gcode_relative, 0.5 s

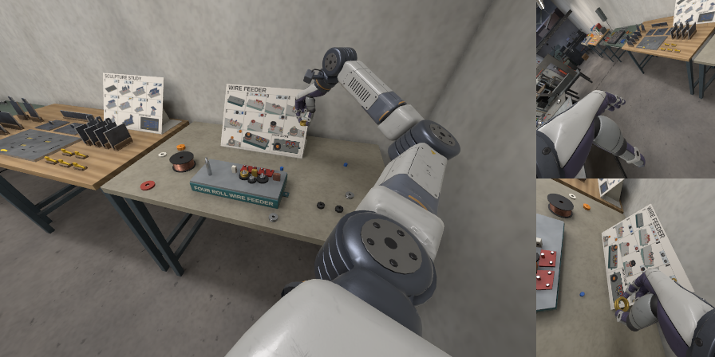R 393 -712 214, -6 1 -100, 95 -30 -6, 13, tips 15 27 124, 15 65 125, 7 44 63, -10 42 56, -22 42 51. L 515 366 574, 0 0 -100, -100 0 0, 96, tips 15 12 123, 21 -106 124, 4 -106 125, -13 -107 122, -28 -104 102. Base. Head -55 40. Camera 99 -69 507, 45 -63 -64, -81 -58 0

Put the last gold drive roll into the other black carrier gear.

T1 G91 G1 X25.8 Y132.6 Z-1.3 A0.8 B2.5 C20.7 S0.1
T1 M100 (ring) -0.9 0.7 -0.8
